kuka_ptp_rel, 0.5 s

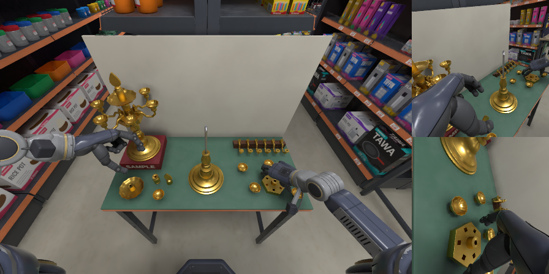R joints 93 52 -108 107 47 -45 -30, 447 -290 50, 26 -26 -93, 71 70 0, 96, tips 15 -12 123, 24 104 125, 6 107 126, -10 40 66, -21 39 59. L joints 93 73 -77 118 110 -62 2, 385 210 291, -7 -53 -85, -90 40 -18, 58, tips 15 -10 125, 24 -83 125, 6 -83 125, -9 -40 66, -21 -39 60. Torso joints 591. Base. Head 0 47. Camera 111 0 673, 68 0 -73, 0 -100 0

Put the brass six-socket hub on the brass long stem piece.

R: PTP_REL {A1 -10.60, A2 6.68, A3 11.72, A4 -14.35, A5 35.31, A6 -11.94, A7 -9.22}
L: PTP_REL {A1 0.06, A2 -0.02, A3 0.02, A4 0.02, A5 0.03, A6 -0.03, A7 -0.03}
L: GRIP(58.4)
